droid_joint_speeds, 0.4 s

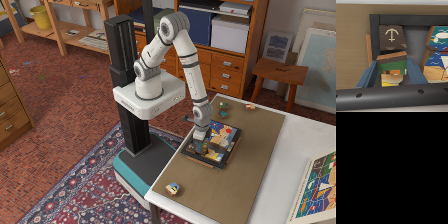R joints 6 34 122 0 24 -29, 497 -47 75, 0 0 -100, -39 92 0, 55. Torso joints 479. Base. Camera 1089 -761 1078, -58 50 -65, 68 73 -4

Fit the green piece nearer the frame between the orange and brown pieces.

[-0.01, 0.00, 0.04, 0.03, -0.05, 0.18, 0.61, 0.000, 0.000, 0.000, 0.000]
